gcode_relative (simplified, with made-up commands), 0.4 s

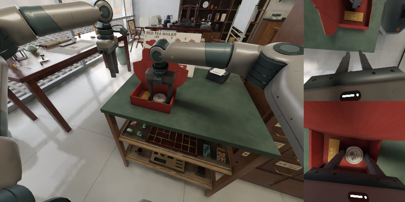R 627 83 33, 14 -2 -99, -12 -99 0, 83. L 641 333 146, -1 0 -100, -99 -13 1, 36. Base. Head 13 41. Camera 138 20 431, 74 16 -65, 22 -98 0

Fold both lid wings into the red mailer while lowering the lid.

T1 G91 G1 X0.4 Y-0.2 Z26.7
T2 G91 G1 X5.3 Y-3.9 Z7.6
